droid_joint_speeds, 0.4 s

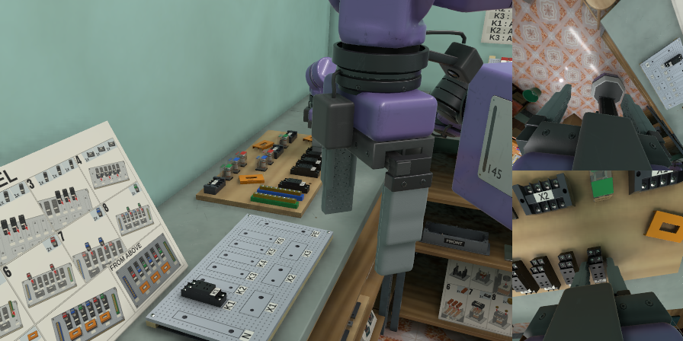R joints 127 137 73 103 -65 -133 53, 180 -665 31, 0 0 -100, -60 -80 0, 33. L joints 155 16 20 74 11 -105 47, 541 249 330, 0 0 -100, 0 -100 0, 94. Torso joints 722. Camera 743 604 549, -26 -88 -39, -96 29 1

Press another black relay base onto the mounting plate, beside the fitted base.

[-0.01, 0.00, 0.00, 0.00, 0.00, 0.00, 0.00, 1.00, 0.00, 0.00, 0.00, 0.00, 0.00, 0.00, 0.00, 0.00, 0.000]
